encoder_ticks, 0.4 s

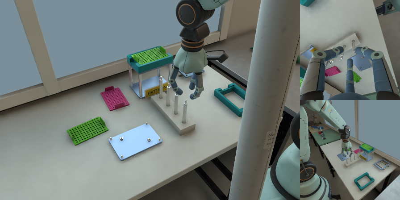R joints -30 3 128 -7 43 -99, 293 171 150, 1 -1 -100, -69 72 -1, 34, tips 0 -27 147, 20 12 147, -20 12 147. Torso joints 272. Base. Camera -291 432 634, 75 -18 -64, -25 -97 -2
1704,2077,3501,1970,2535,924,34,0,-27,147,20,12,147,-20,12,147,272,0,0,2048

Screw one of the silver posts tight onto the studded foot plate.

1683,2088,3497,1971,2531,930,15,0,-18,144,9,5,142,-9,5,142,272,0,0,2048
